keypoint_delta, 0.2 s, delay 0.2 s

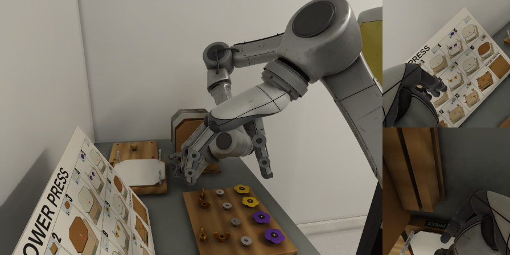R -59 387 749, -89 3 46, -1 100 -8, 3, tips 16 37 134, 17 65 135, 7 48 75, -11 45 67. L 64 196 356, 0 100 0, 100 0 5, 104, tips 9 10 133, 25 -112 135, 6 -113 135, -11 -113 131. Base. Camera 454, 1 33 94, 100 -2 0

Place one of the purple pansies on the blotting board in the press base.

R515465501501496502501505501t500499500i500500500m500501504r501498504 L500500500 B500500500
